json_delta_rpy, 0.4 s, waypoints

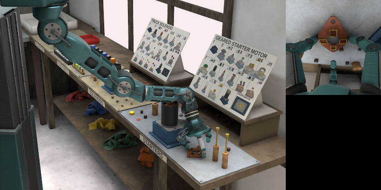R 640 97 25, 22 21 -95, -26 95 15, 89, tips 0 -53 153, 46 27 153, -46 27 153. Base. Camera 493 -1474 951, -5 91 -40, 100 6 0

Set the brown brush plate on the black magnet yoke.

{"arm": {"position": {"x": 0.3, "y": 0.0, "z": 0.2}, "rotation": {"roll": -0.2, "pitch": 0.0, "yaw": 0.1}, "grip": 0.46, "thumb": {"thumb_x": 0.0, "thumb_y": 6.0, "thumb_z": 0.0}, "index": {"index_x": -11.0, "index_y": -6.0, "index_z": 0.0}, "middle": {"middle_x": -0.3, "middle_y": 0.1, "middle_z": 0.0}}, "base": {"forward": 0.2, "left": 0.0, "turn_left": 0.0}}
